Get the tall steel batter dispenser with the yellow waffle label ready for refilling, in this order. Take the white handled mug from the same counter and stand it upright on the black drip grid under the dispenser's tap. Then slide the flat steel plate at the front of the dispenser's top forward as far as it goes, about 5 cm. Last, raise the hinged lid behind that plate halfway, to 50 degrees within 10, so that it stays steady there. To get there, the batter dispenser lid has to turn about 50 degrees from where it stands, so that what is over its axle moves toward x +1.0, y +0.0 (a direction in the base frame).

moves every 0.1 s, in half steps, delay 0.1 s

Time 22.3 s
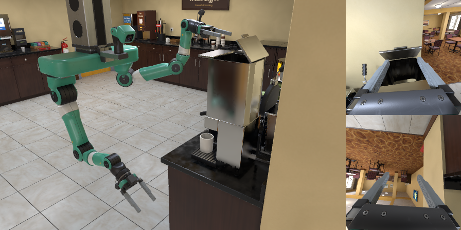C522 R470698480565554446564500577080e384672551 L565536595570514430429500429080e504584640

L486500510
hold
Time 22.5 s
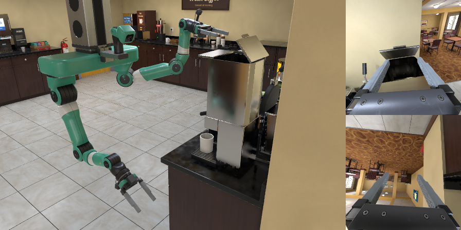C522 R470698480565554446564500577080e384672551 L561535597568514428428500431080e504584643

hold
hold
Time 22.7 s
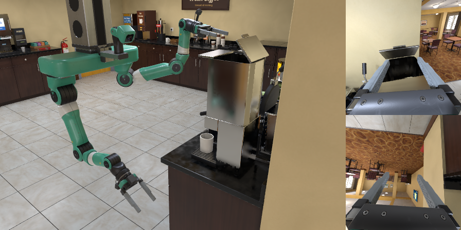C522 R470698480565554446564500577080e384672551 L561535597568514428427500431080e504584643

hold
hold
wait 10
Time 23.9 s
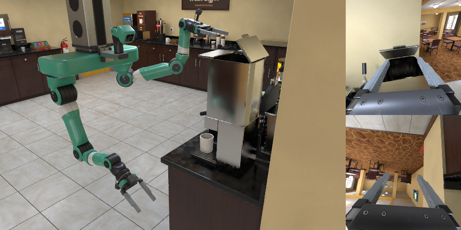C522 R470698480565554446564500577080e384672551 L561535597568514428427500431080e504584643

done
